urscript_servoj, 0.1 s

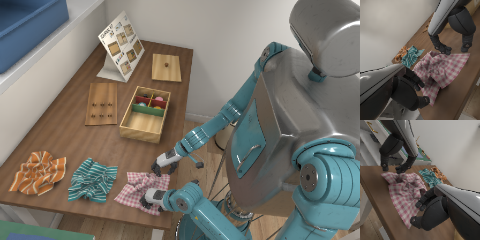R joints 12 11 -52 105 -10 -73 40, 369 -10 40, 0 0 -100, 96 27 0, 25, tips 15 27 124, 21 66 125, 4 67 125. L joints 2 22 -31 113 6 -65 20, 384 136 40, -1 0 -100, -95 31 0, 25, tips 15 -27 124, 21 -66 125, 4 -67 125. Torso joints 401. Base. Camera 377 501 853, -4 -72 -70, -99 -8 14
servoj([0.2133, 0.1895, -0.9104, 1.8366, -0.1678, -1.2682, 0.6979]) # right
rq_move(188) # right
set_thumb([0.015, 0.027, 0.124]) # right
set_index([0.021, 0.066, 0.125]) # right
set_middle([0.004, 0.067, 0.125]) # right
servoj([0.0378, 0.3888, -0.5377, 1.9784, 0.1119, -1.1319, 0.3566]) # left
rq_move(189) # left
set_thumb([0.015, -0.027, 0.124]) # left
set_index([0.021, -0.066, 0.125]) # left
set_middle([0.004, -0.067, 0.125]) # left
set_torso([0.401])
set_base([0.000, 0.000, 0.0000])

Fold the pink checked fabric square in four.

servoj([0.2123, 0.1894, -0.9106, 1.8318, -0.1692, -1.2629, 0.6990]) # right
set_thumb([0.015, 0.026, 0.124]) # right
set_index([0.021, 0.067, 0.125]) # right
servoj([0.0370, 0.3880, -0.5383, 1.9734, 0.1105, -1.1267, 0.3564]) # left
set_index([0.021, -0.067, 0.125]) # left
